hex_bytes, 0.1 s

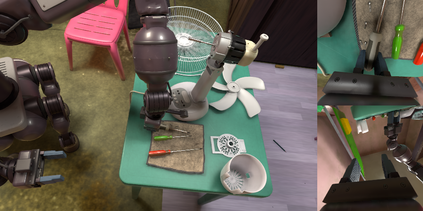R -222 618 149, 99 1 13, -13 0 99, 56. L 49 697 331, 0 100 0, -18 0 -98, 25. Camera 1447, 9 86 51, 99 -10 0

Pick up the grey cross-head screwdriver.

800800800800800800677800800800800800800FFF
